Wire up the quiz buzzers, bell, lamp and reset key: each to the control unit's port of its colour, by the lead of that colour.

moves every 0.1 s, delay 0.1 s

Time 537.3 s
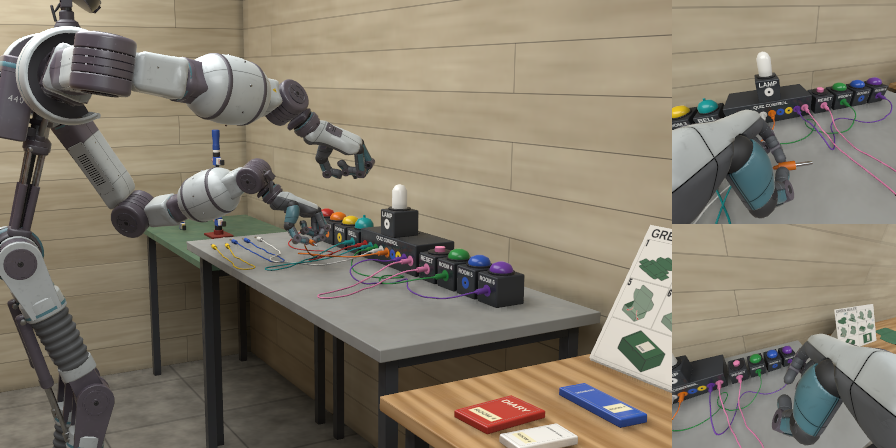C510 R507567756510588546598500478009t524537633i526579635m509554593e392500660 L483621829522588459412500452000t524457633i527429635m509444579e347609887

L498491514499491500500
L497486522500486500500
L496483528500483501500i500504498e501498506
L496480531500480501500t501495498i501505497e506493515
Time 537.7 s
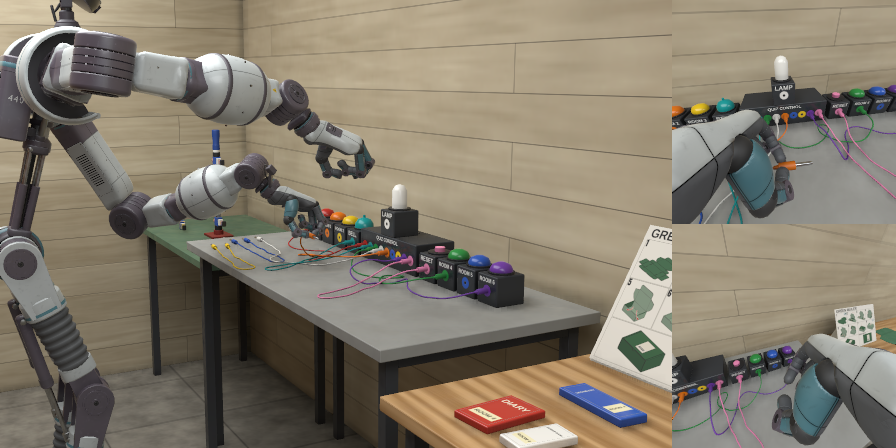C510 R507567756510588546598500478009t524537633i526579635m509554593e392500660 L483616836528588462420500440000t524457633i527429635m509444579e346610886

L496481533500479501500t501494498i501506497e506494510
L496480532500480501500t501493497i501506497
L496480532500480501500t501492497i501507497
L496480531500480501500t501491496i501508496
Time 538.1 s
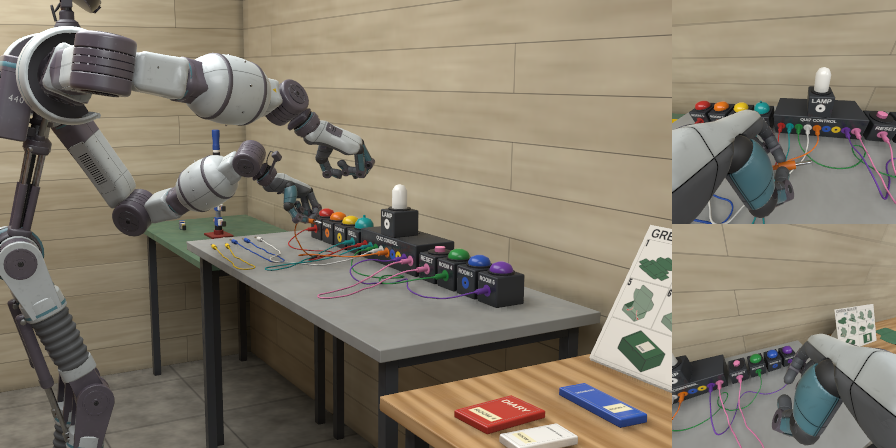C510 R507567756510588546598500478009t524537633i526579635m509554593e392500660 L481607852538588471443498418000t524456633i527429635m509444579e348608888

L496482532500479501500
L496484534500479501500e509496496
L496486536500479501500e510495498
L496488537500479501500e509495498
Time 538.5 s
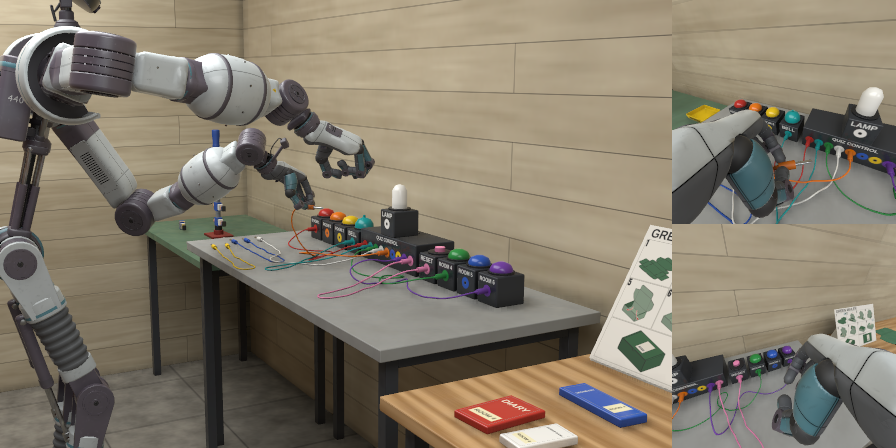C510 R507567756510588546598500478009t524537633i526579635m509554593e392500660 L479601864544588481466496406000t524456633i527429635m509444579e350607886

L495490538500479501500e508495497
L495493540500479500500e507495499
L494496542500479500500e506496501
L493501544500480501500e505497503
